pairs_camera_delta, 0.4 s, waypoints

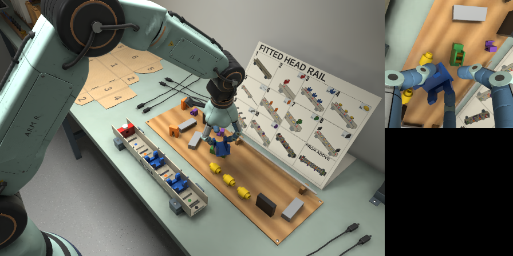R 78 23 918, 1 62 78, 76 -52 40, 39, tips 0 -29 147, 19 11 144, -26 17 147. Base. Camera 752, -2 -74 -67

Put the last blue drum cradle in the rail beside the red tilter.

position x=-104 y=-21 z=+26 rotation rx=+2.0 ry=+21.8 rz=+17.9 grip=-12 thumb thumb_x=+0 thumb_y=+5 thumb_z=-2 index index_x=+2 index_y=+2 index_z=+1 middle middle_x=+3 middle_y=-7 middle_z=-1 | base forward=+0 left=+0 turn_left=+0.0
